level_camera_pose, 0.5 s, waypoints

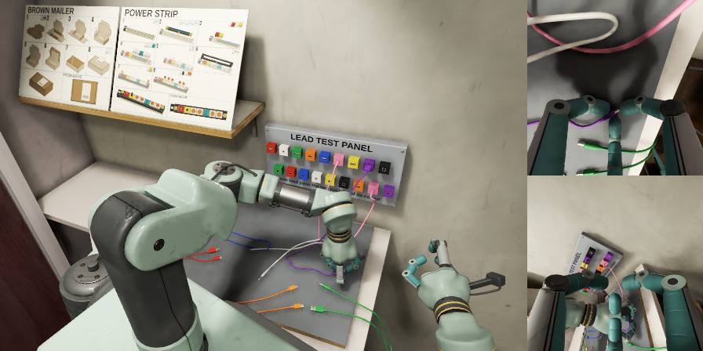R 329 593 545, 16 12 98, -1 99 -12, 22, tips 0 -19 132, 16 10 133, -16 9 132. L 173 784 663, 12 99 3, 95 -13 28, 17, tips 0 17 132, 15 -8 132, -14 -9 132. Base. Camera 799, -3 56 83, 100 6 0
R582648386516512598499599488022t500500500i500500500m500500500 L543696416512599503595487528017t500500500i500500500m500500500 B500500500

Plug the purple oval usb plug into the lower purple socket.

R582648386516512598499599488021t500499500 L543697416512599503595487528004t500491500i494503501m506504501
